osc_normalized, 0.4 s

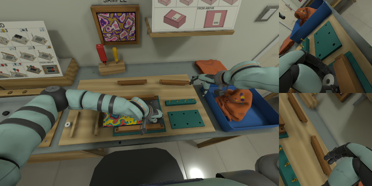R 421 -330 169, 0 0 -100, 94 34 0, 70, tips 13 -2 105, 17 81 106, 4 80 105. L 317 -111 50, 0 0 -100, -26 96 0, 20, tips 13 -23 104, 18 -55 105, 3 -56 105. Base. Camera 124 -9 579, 58 -5 -81, -8 -100 1

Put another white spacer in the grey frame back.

[0.000, 0.000, 0.000, 0.000, 0.000, 0.000, -0.73, 0.000, 0.000, 0.000, 0.000, 0.000, 0.000, 0.000, 0.000, 0.000, 0.002, 0.002, -0.045, 0.000, 0.000, 0.000, 0.87, 0.000, 0.000, 0.000, 0.000, 0.000, 0.000, 0.000, 0.000, 0.000, 0.000, 0.000, 0.000]
